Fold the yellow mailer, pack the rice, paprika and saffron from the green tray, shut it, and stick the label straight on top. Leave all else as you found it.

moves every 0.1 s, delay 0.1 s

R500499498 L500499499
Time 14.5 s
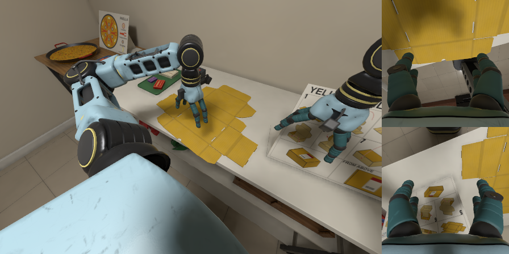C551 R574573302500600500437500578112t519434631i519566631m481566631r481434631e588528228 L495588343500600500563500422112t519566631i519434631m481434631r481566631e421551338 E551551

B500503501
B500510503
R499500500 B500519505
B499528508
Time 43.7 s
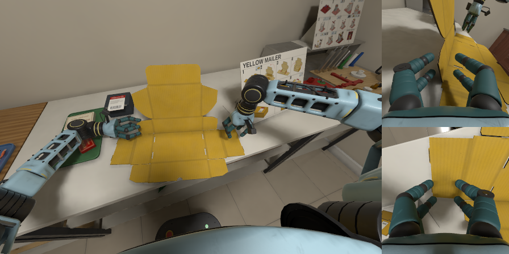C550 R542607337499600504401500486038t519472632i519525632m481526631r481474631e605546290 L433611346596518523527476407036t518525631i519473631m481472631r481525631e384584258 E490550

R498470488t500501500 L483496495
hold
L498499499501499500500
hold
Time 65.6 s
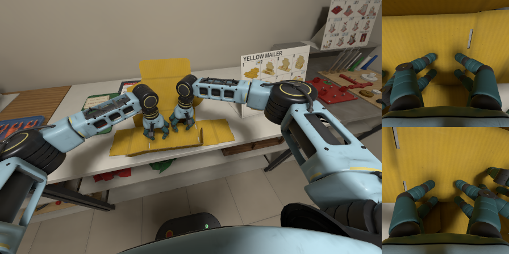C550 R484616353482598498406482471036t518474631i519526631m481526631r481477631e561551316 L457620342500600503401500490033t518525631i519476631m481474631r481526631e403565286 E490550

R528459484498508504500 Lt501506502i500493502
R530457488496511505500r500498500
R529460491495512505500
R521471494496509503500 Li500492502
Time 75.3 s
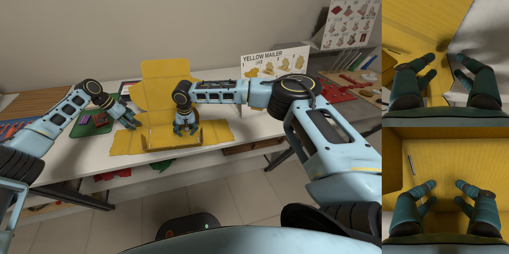C550 R488620347500600502401500486035t519475631i519526631m481526631r481474631e557549317 L426616356544589506449520584036t518526631i519474631m481474631r481526631e392568278 E490550

Rt500498500 L518496471489478503500
L520496473489479504500
L524496475489479505500r500499500
L529496478489479506500
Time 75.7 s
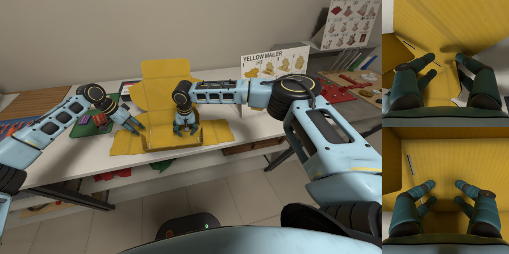C550 R488620347500600502401500487035t518474631i519525631m481526631r481474631e558549317 L434615346538592506426526562036t518526631i519474631m481474631r481528631e385568271 E490550

L534496481490479507500r500498500
Rt501499501 L539497485491480508500
Ri500511503 L541499492492480509500r500497500
L541501501492480509500
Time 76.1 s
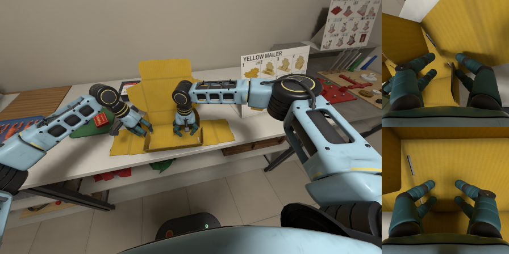C550 R488620347500600502401500487035t519474631i519525631m481526631r481474631e558549317 L444614341529596505413525542036t518526631i519474631m481474631r481528631e387568273 E490550

Rt501499502 L540504511493479509500r500496499
L538508519494478507500
Ri500511503 L533512527495480505500e541496529
Rt500499501i500511503 L527514532496483502500r500497500e541498525
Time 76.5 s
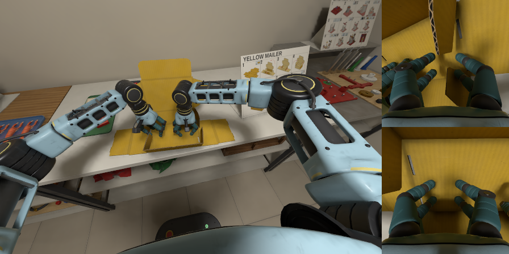C550 R488620347500600502401500486035t519474631i519526631m481526631r481474631e557549317 L457615344519598502403518517036t518526631i519474631m481474631r481526631e397568282 E490550

L517511525498489501500
L507504513500494500500
L496488497501497499500r500499500
L487473485501497497500
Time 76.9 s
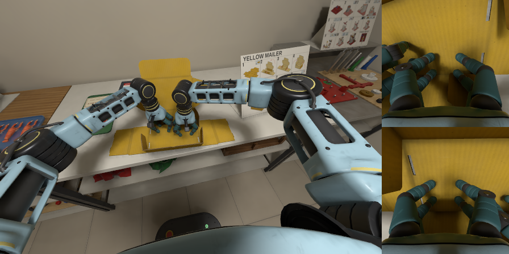C550 R488620347500600502401500486035t519475631i519526631m481526631r481474631e557549317 L462617351517599502402517504036t518526631i519474631m481474631r481524631e407566288 E490550

Rt500498501 L481463479500495496500r500501500
L477459478499492495500
L474458480498489494500
Rt501498501 L473460483497488494500r500501500
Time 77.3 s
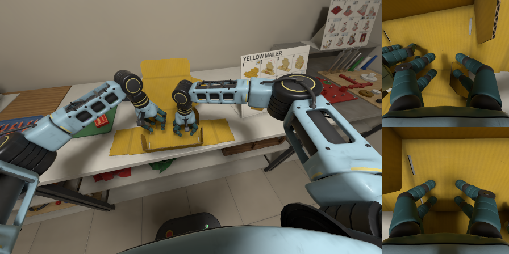C550 R488620347500600502401500487035t518474631i519526631m481526631r481474631e557549317 L456606344521598504402521497036t518526631i519474631m481474631r481525631e399564284 E490550

L479472489497491496500r500501500
hold
Rt501498501 Lr500501500
hold
